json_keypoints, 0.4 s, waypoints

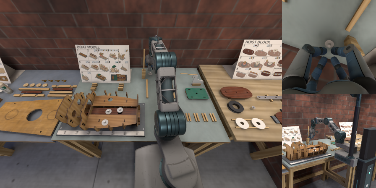R 792 76 55, 25 -1 -97, 38 92 9, 21, tips 0 -20 157, 20 0 157, 0 20 157, -20 0 157. Base. Head 0 52. Camera 16 163 666, 62 0 -78, 0 -100 0
{"arm": {"points": [761.1, 77.0, 171.2, 783.8, 57.2, 53.2, 799.5, 95.1, 57.0], "thumb": [0.0, -20.0, 157.5], "index": [20.3, 0.0, 157.0], "middle": [0.0, 20.2, 157.3], "ring": [-20.2, 0.0, 157.3]}, "base": [0.0, 0.0, 0.000], "head": [0.001, 0.899]}

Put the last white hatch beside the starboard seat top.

{"arm": {"points": [777.3, 76.6, 105.1, 800.4, 57.4, -12.9, 816.2, 95.4, -8.7], "thumb": [0.0, -19.7, 157.3], "index": [19.9, 0.0, 157.3], "middle": [0.0, 20.4, 157.5], "ring": [-20.3, 0.0, 157.3]}, "base": [0.1, 0.0, 0.000]}
